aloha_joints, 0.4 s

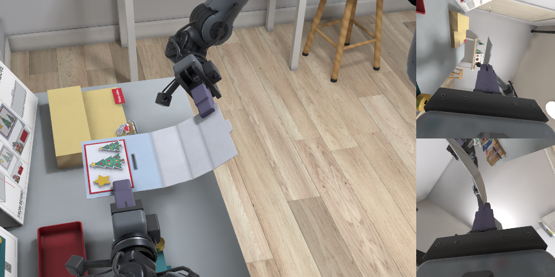R joints 51 81 -103 94 11 77 -8, 337 -318 231, 1 100 0, -55 1 -84, 0. L joints 53 9 -93 58 3 41 -35, 514 -188 192, -1 -100 0, 0 0 100, 2. Torso joints 698. Camera 550 529 911, -19 -74 -65, -97 23 2
[0.930, 0.165, -1.616, 1.018, 0.054, 0.722, -0.614, 0.02, 0.896, 1.411, -1.793, 1.638, 0.184, 1.340, -0.138, 0.00, 0.698]

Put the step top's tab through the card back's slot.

[0.936, 0.167, -1.618, 1.029, 0.050, 0.718, -0.613, 0.01, 0.862, 1.419, -1.670, 1.647, 0.091, 1.330, 0.265, 0.00, 0.698]
